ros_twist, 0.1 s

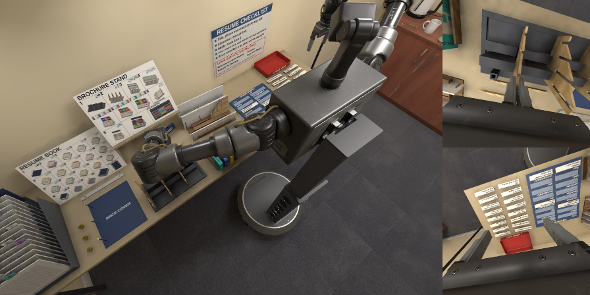R 424 -470 430, 0 0 -100, 0 100 0, 110. L 381 543 153, 3 0 -100, -7 100 0, 4. Base. Camera -186 563 1184, 42 -25 -87, -55 -83 -3

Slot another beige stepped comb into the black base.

right_twist: {linear: {x: 0.000, y: 0.000, z: 0.000}, angular: {x: 0.00, y: 0.00, z: 0.00}}
right_gripper: {position: 0.110}
left_twist: {linear: {x: 0.000, y: 0.000, z: 0.000}, angular: {x: 0.00, y: 0.00, z: 0.00}}
left_gripper: {position: 0.000}
cmd_vel: {linear: {x: 0.000, y: 0.000}, angular: {z: 0.00}}
